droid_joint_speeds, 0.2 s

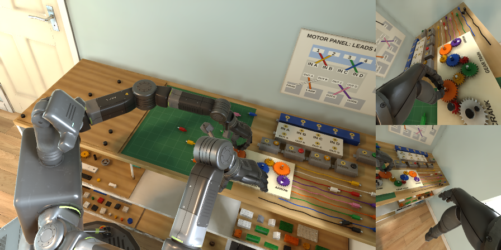R joints 122 41 -72 88 -101 97 -136, 564 -217 324, 0 0 -100, 100 0 0, 96, tips 15 -12 123, 21 106 124, 4 106 125, -13 107 122, -28 104 102. L joints 103 16 -94 50 81 -55 22, 741 104 70, 0 0 -100, -96 26 0, 11, tips 15 -32 124, 23 -58 125, 6 -59 125, -10 -43 56, -22 -42 50. Torso joints 180. Base. Camera 267 -631 1058, 21 66 -72, 96 -27 4

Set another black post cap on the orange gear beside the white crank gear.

[0.00, 0.00, 0.00, 0.00, 0.00, 0.00, 0.00, 0.00, 0.000, 0.000, 0.000, 0.000, 0.000, 0.000, 0.000, 0.000, 0.000, 0.000, 0.000, 0.000, 0.000, 0.000, 0.000, -0.05, -0.05, -0.02, -0.06, -0.04, 0.01, -0.01, 1.00, 0.000, 0.000, 0.000, 0.000, 0.000, 0.000, 0.000, 0.000, 0.000, 0.000, 0.000, 0.000, 0.000, 0.000, 0.000, 0.000, 0.000, 0.000, 0.00]
